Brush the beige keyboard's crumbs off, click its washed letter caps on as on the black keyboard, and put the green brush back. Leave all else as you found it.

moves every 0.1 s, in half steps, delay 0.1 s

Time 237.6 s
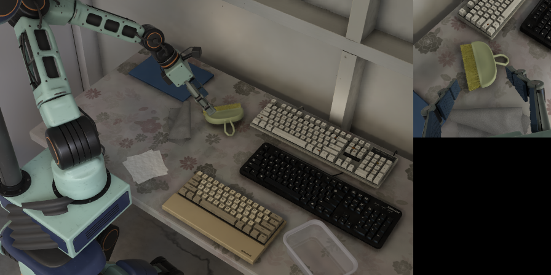C545 R499812598557582497522482404095e387713573

R503504500
R508510501
R514516502
R517522500
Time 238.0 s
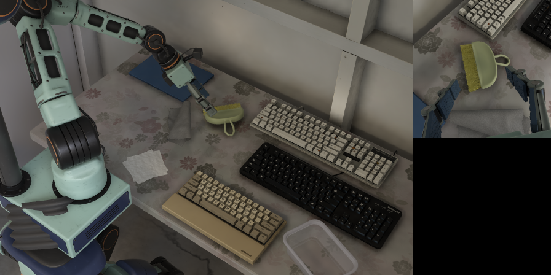C545 R500814599557582497522482404095e388713574

R517526500
R520526500
R517524500
R513520500
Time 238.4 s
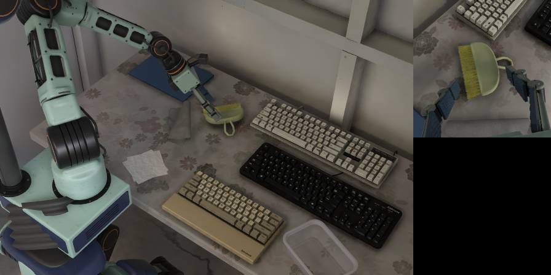C545 R505820599557582497522481404095e393715577

R510512500
R506508501
hold
hold
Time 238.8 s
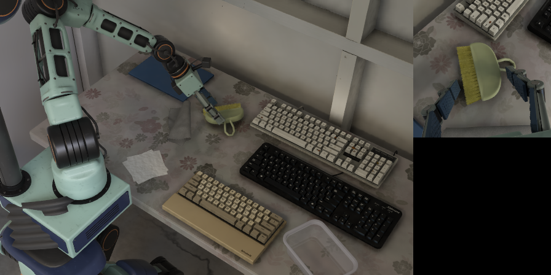C545 R506822599557582497522482404095e396716579

R500500500500500500478
hold
hold
hold
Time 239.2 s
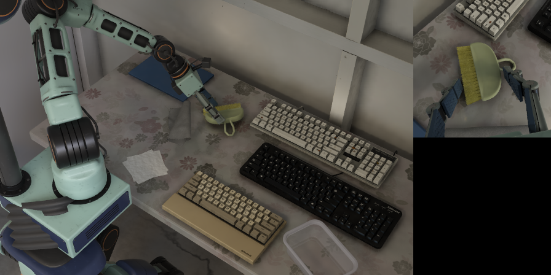C545 R506822599557582497522482404079e396716579

hold
hold
R500500500500500500497
R500500500500500500497
R500500500500500500497
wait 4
R500492500
R500482497
R503468490
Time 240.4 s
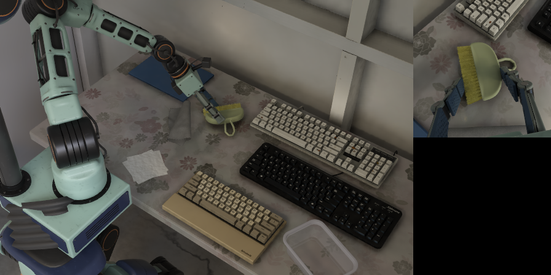C545 R506822599557582497522482404075e396716579

R508454481500500503500e500472480
R517442462499498506500e514452469
R523432448499496508500e528434457
R530430430498496511500e539426446
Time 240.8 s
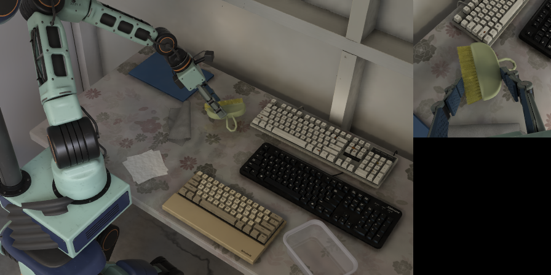C545 R508812594555583498523482404075e397709574

R534432419500496513500
R537446412500496513500
R540458410498496514500
R542476403498496514500
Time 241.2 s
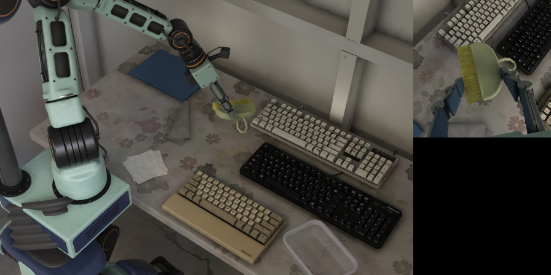C545 R515798577547588499528484405075e408692560

R544488399498496514500
R543496398498496514500
R545500396499496516500e574484459
R544500395499494516500e575492466
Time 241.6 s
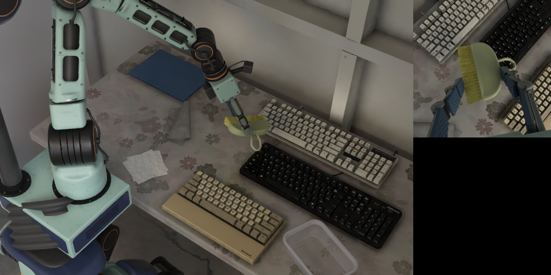C545 R524794555537593500533487407075e424684548

R543500398499494516500e573498470
R545500394499494516500e576506475
R547500392499496516500e578514481
R545500394500496513500e581520482
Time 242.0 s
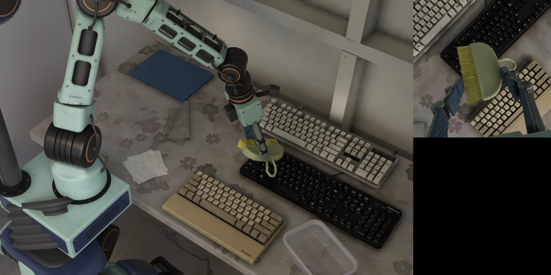C545 R534795532525597501539491408075e441683541

R544500395500494513500
R544500395501494514500
R545500394501496514500
R544502392500496513500
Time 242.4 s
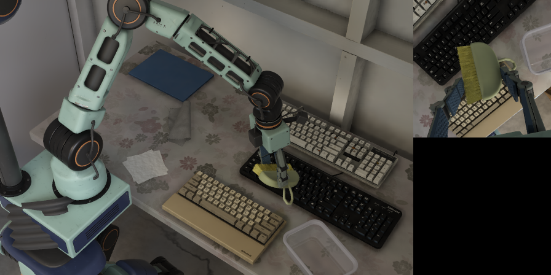C545 R544795508514599503544496410075e460689535

R544500395500496513500
R546500391500496510500e586554448
R544502395502496509500
R539500406500498507500
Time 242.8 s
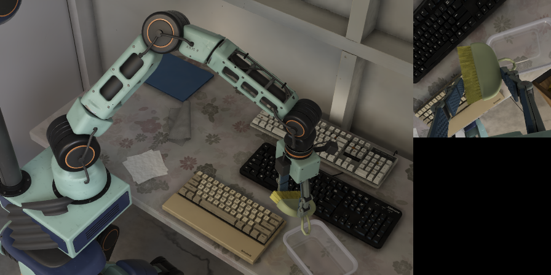C545 R553795485503600503547502412075e479699525

R534500422500498503500
R524500445498498501500
R515500464
R506498485500500500500
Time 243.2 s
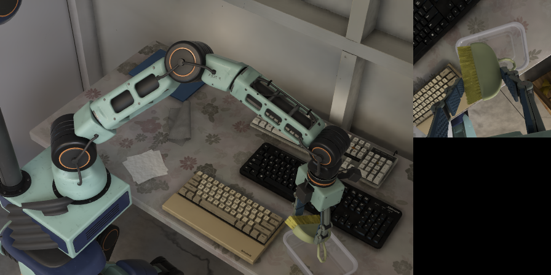C545 R561795467498600504549505413075e490709513

R502500496
hold
hold
R500504500
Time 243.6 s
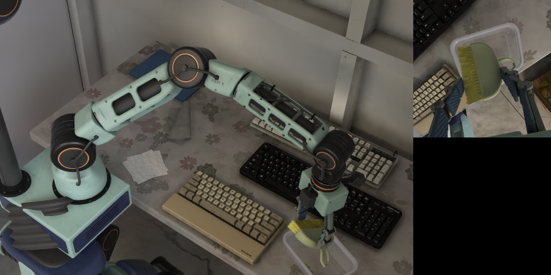C545 R561795465498600504549505413075e491710511

R500510500
R500522503
R500532503497500500500
R500540503
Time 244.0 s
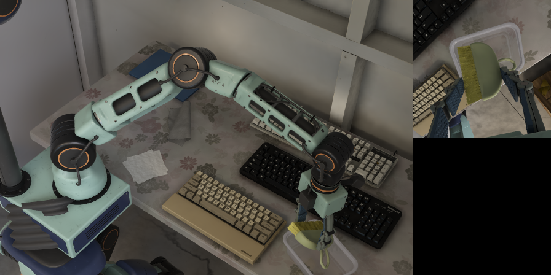C545 R561797465498600504549504413075e492710511

R500544500
R499544498e512518506
R500540500
R501532502
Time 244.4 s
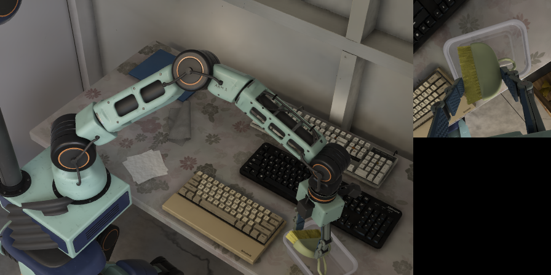C545 R561807465498600503549504413075e494713513

R500522500
R499514498
hold
R500502500
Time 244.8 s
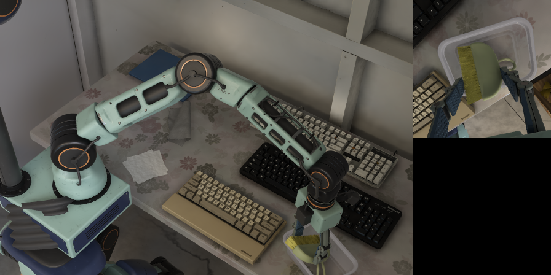C545 R561812466498600503549503413075e495716513

R500500500500500500520
hold
hold
hold
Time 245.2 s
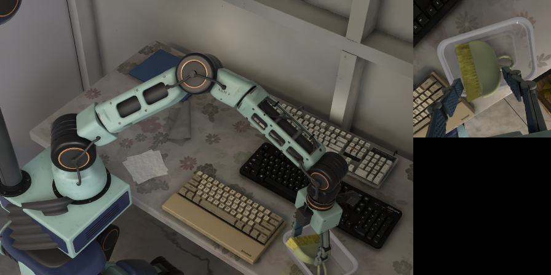C545 R561813466498600503549503413087e495716513

hold
hold
R500492500
R500484500
R500468500
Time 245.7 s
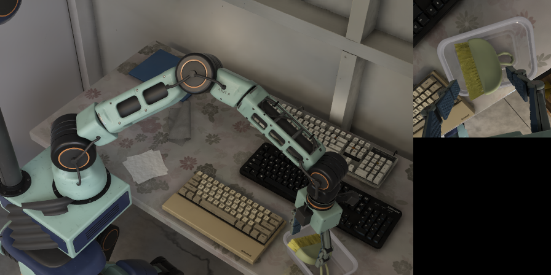C545 R561812466498600503549503413095e495715513

R500456500
R494444502
R484436505500500500540
R469432508500500500540e469462516
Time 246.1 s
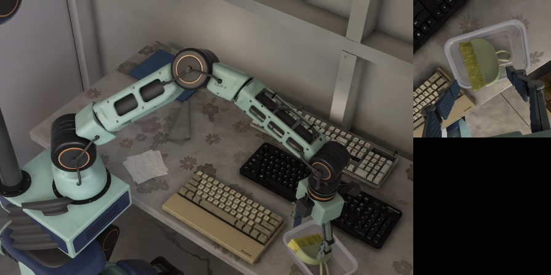C545 R561803466498600503549503413095e492711513

R458432511501500502540
R452440513501500502538
R454450512
R466464511
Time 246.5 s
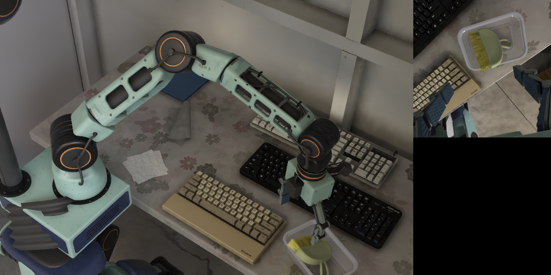C545 R552788468498600503549504413125e483701516

R479478506
R490490503
hold
hold
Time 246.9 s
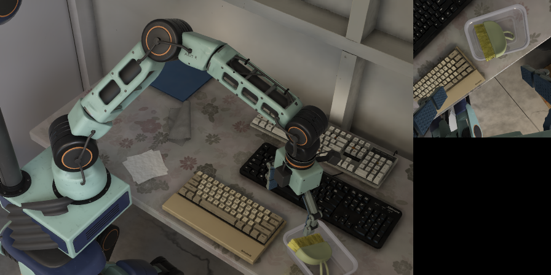C545 R547782469498600503549504413138e478696518

hold
hold
hold
hold
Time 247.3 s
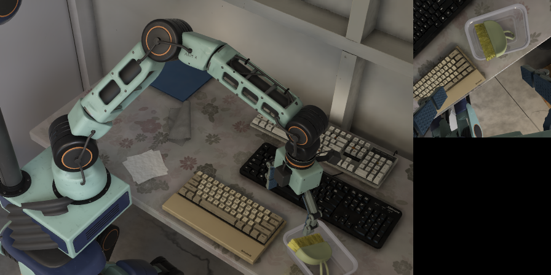C545 R547783470498600503549504413138e478696518

hold
hold
hold
hold
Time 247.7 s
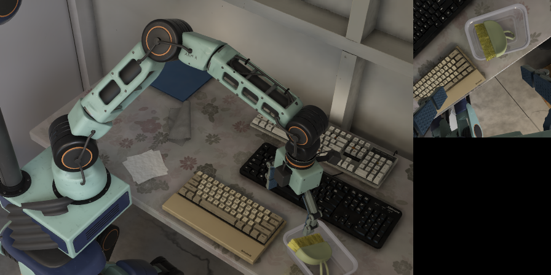C545 R547783470498600503549504413138e478697518

hold
hold
hold
hold
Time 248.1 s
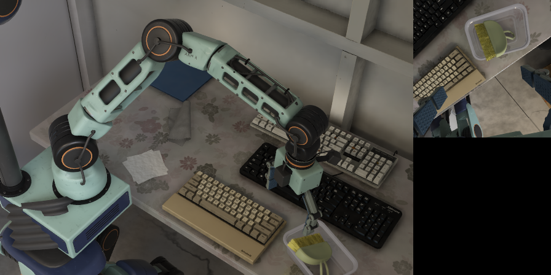C545 R547783470498600503549504413138e478697518

done
